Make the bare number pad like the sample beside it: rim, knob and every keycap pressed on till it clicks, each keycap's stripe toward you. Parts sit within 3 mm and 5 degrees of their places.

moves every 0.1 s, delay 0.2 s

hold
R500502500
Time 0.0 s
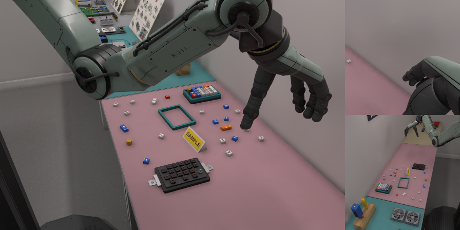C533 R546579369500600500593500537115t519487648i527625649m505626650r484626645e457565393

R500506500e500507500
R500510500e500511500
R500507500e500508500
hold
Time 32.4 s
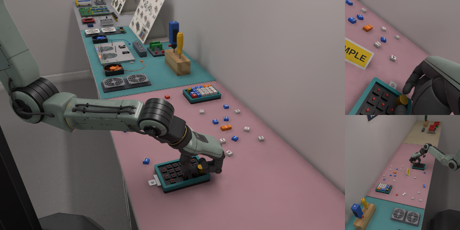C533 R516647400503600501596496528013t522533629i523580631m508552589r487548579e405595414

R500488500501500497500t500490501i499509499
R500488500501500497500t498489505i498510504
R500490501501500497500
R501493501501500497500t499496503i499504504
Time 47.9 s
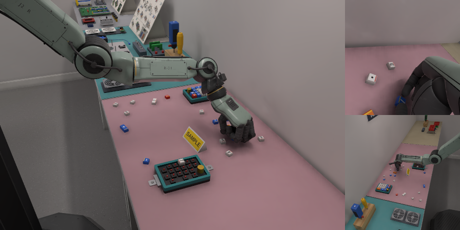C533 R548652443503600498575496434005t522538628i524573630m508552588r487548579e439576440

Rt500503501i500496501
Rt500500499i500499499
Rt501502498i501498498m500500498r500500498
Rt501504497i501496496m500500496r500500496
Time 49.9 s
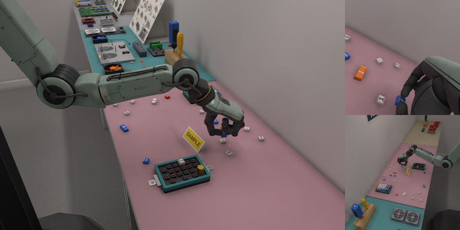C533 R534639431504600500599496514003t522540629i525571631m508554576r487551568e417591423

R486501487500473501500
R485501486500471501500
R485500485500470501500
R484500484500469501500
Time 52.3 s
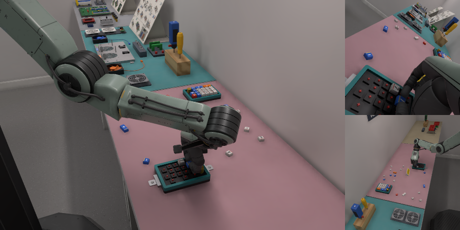C533 R508646407499600504475496597003t522540628i525571631m508554576r487551567e442573403

Rt500502499i500499499
Rt500499500i500501500
hold
R500500500t500498500i500501500
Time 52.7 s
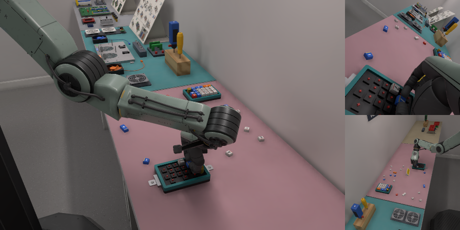C533 R508646407499600504475496597004t522540628i524571631m508554576r487551567e442573403

R500498500t500498500i500502500
R500494500501500500500t500496500i499505500m500499503r500499502
R500492500502500501500t500493501i499507500m500499507r500499506
R500492500503500501500t500491502i498509500m500498509r500498509
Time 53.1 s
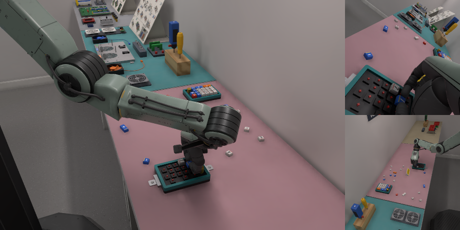C533 R508645407499600504475496597007t522537628i524574631m508553576r487551567e442573403

R499492501504500501500t500489502i499510500m500499508r500498508
R498494502503500501500t500489502i499511500m500500507r500499506
R499497502502500500500t498490505i498511504r500499504
R499499501t499494504m500501503
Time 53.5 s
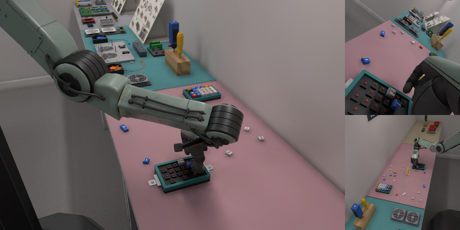C533 R508642408497600509475491596024t522525630i523586631m508551586r487549577e442572402

Rt499498502
hold
Rt499500500
R499500502t501500500
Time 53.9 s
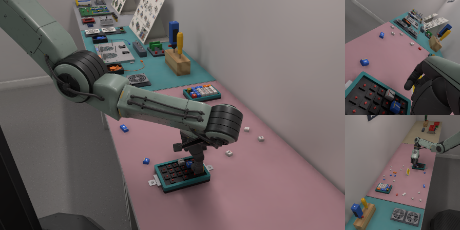C533 R508642408498599510475490596034t521520634i521593635m508552589r487548579e442572402

R496500508t501500500
R494500513
R494501512
R496503509
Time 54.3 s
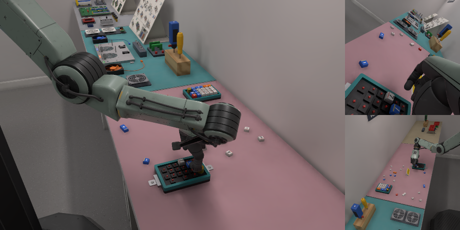C533 R506642411498599510475490596034t521520634i521593635m508552589r487548579e440575404

R499504505
R500506501
R499511500t499500500
R499516501501500501500t499499501
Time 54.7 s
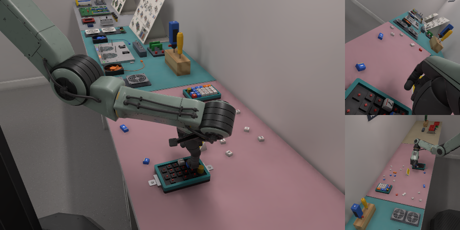C533 R505643413498600509475490596033t522521633i521593635m508552589r487548579e438576405

R499516502
Rt499497504
Rt499496504
Rt499495505
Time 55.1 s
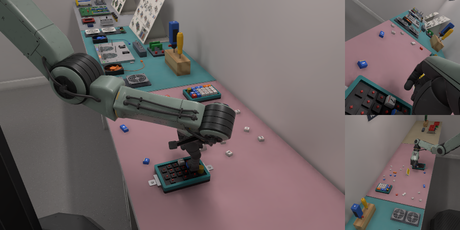C533 R505644413498600509475491596031t521522630i521593635m508552589r487548579e439575405

R498511503t500500499i501498497
R498501503t501504499i502495496
R499490504t501508498i502492496
R501485513502496501500t501511499i501490498
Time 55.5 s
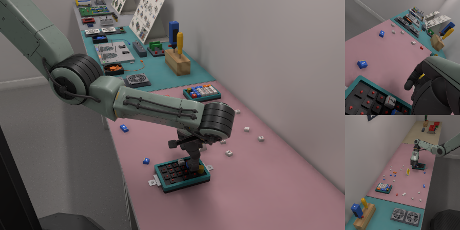C533 R505644413498600509475491596030t521522630i522591632m508552589r487548579e438576405

R501487525501492500500t500500499i500500499
R500493540500488500500t500500499i500499499m500500498r500501498
R500498552499484500500t500494500i500498500m500500501r500500501
R498501559499482500500t500501500m500500501r500500501
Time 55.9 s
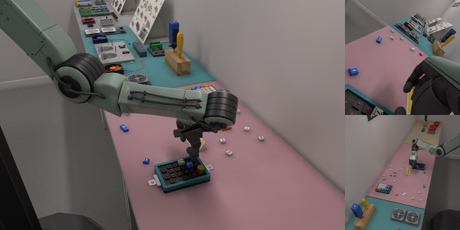C533 R505639424496600509464490593022t522528628i523586630m508552589r487548579e440576410

R495500562499481499500t500504501i500496501
R491499562499481499500t500504500i500497500
R487499561500481499500t500504500
R483500560500481499500t500500499i500499500
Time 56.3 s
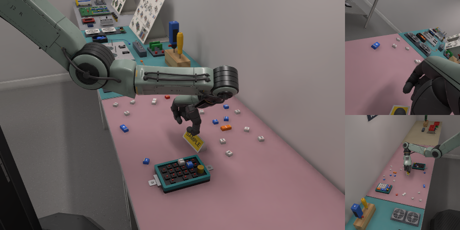C533 R504639451495600505439493579017t522530629i523581631m508552590r487548580e444574425

R481500560500481499500t500501499i500497499m500500499r500500499
R478500559500481500500t500499500i500499500m499500500r500500499
R475501557500481500500r500501500
R472504556500481499500t500502500i500499500m500500499r500500499
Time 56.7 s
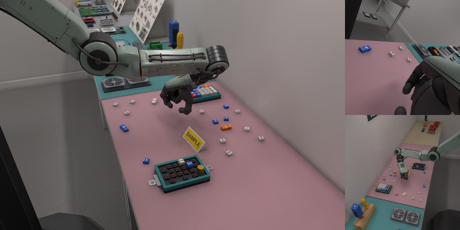C533 R495639478495600503418494557015t522531628i523578630m508552589r487548579e444571442

R470508554500481499500t500502500i500501500m501500500r500500501
R470511546500484499500
R474512537500486499500m500500501r500500501
R481511527501490500500
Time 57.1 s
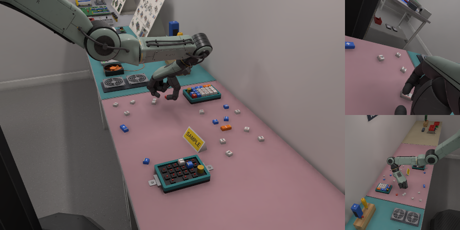C533 R483643502496600500405496532014t522533628i523579630m508552589r487548580e441568458

R487508517501494500500
R494504507501497500500
hold
R500500500
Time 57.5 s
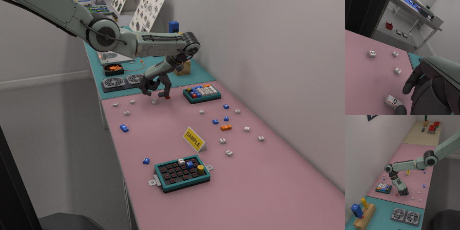C533 R477646510496600500402496521014t522533628i523579630m508552590r487548580e440566465

hold
R500500499t500501500i500498500
R499503497t500505500i500495500
R499507495
R499510496t500502500i500499500
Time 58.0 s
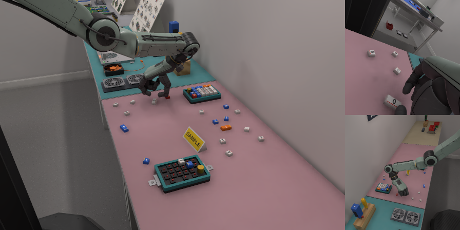C533 R476647510496600501402496521013t522533628i523579630m508552590r487548580e440566464

R499510497t500500499i500499499m500500499r500500499
R500507499t500498500i500499500m500501500
R500504500t500501500m500501500
Rt500501500i500498500m500500499
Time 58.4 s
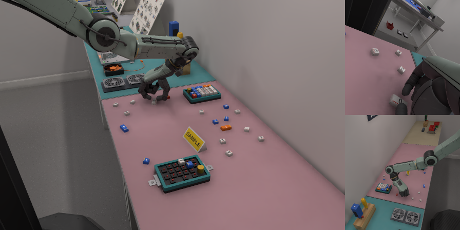C533 R476651509496600501402496521008t522537628i524575630m508552589r487548580e441565464

Rt500500501i500500501m500499500r500500501
R500500500t501500500i500499500
Rt500501500i500501500m500500501
Rt500501500i500498500
Rt500504500i501495500
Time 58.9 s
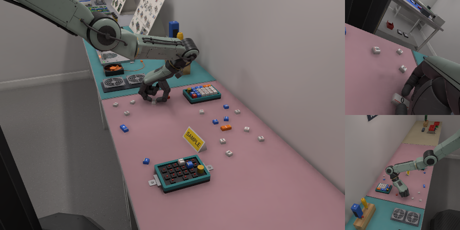C533 R476652509496600501402496521007t522537628i524574631m508552590r487548580e441565465

Rt500504500
Rt500504500i501495500
Rt500499500i500499499
Rt500501499i500497498m500500498r500500498
Rt501504498i501495497m500499496r500500496
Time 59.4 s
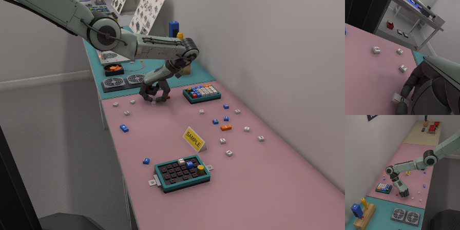C533 R476651509496600501402496521003t522539629i524571632m508552590r487548580e441565465

Rt501506497i501495497
Rt501507497i501494497m500500496r500500496
R500495500m500500496r500500497
R501490499500501500500m500500496r500500497
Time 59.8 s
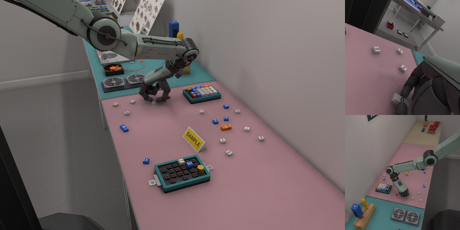C533 R476652509496600501402496521003t523539629i525570631m508552586r487549576e441565465

R505483492500506500500m500500496r500500497
R509478485500511500500
R513479476500517500500m500500496r500501497
R519483464500526500500
